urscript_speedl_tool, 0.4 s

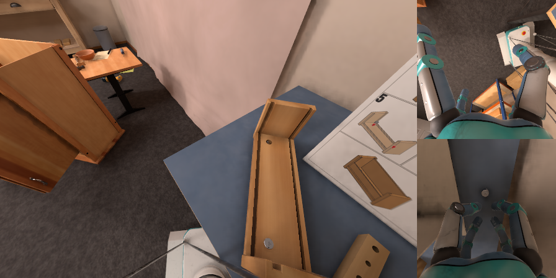R 613 255 79, 4 100 3, 99 -4 -14, 28, tips 0 -20 123, 21 0 123, 0 21 123, -20 0 124. L -355 103 117, 0 100 2, 87 -1 50, 112, tips 0 63 123, 96 0 109, 0 -63 124, -95 0 109. Base. Head -5 52. Camera 309, 0 79 62, 100 0 0

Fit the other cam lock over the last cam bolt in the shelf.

speedl(in_tool([0.023, -0.023, 0.023, 0.03, 0.06, -1.01]), a=5) # right
rq_move(199) # right
set_thumb([0.000, 0.000, 0.000]) # right
set_index([0.000, 0.000, 0.000]) # right
set_middle([0.000, 0.000, 0.000]) # right
set_ring([0.000, 0.000, 0.000]) # right
speedl(in_tool([0.000, 0.000, 0.000, 0.00, 0.00, 0.00]), a=5) # left
rq_move(27) # left
set_thumb([0.000, 0.000, 0.000]) # left
set_index([0.000, 0.000, 0.000]) # left
set_middle([0.000, 0.000, 0.000]) # left
set_ring([0.000, 0.000, 0.000]) # left
set_base([0.000, 0.000, 0.000])
set_head([0.00, 0.00])
